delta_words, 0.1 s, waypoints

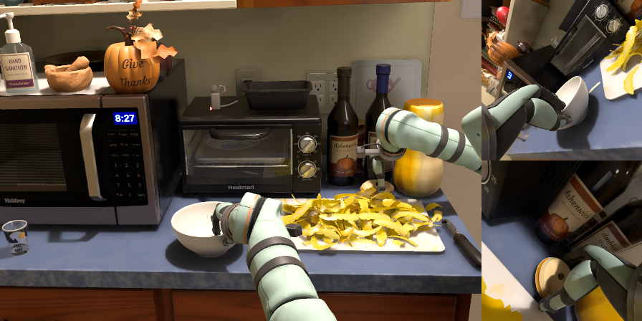R 306 520 1170, 0 100 0, 1 0 100, 74, tips 13 -4 104, 18 84 105, 3 82 105. L -47 483 871, -19 90 40, 38 44 -81, 1, tips 13 -36 104, 18 -49 105, 3 -50 106. Camera 541, -1 35 94, 100 4 0

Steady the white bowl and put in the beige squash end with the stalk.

R right 0 tipaway 0 close 17t500509501i500494501m500499500 L down 1 tipaway 0 close 1t500498499i500502499m500503499
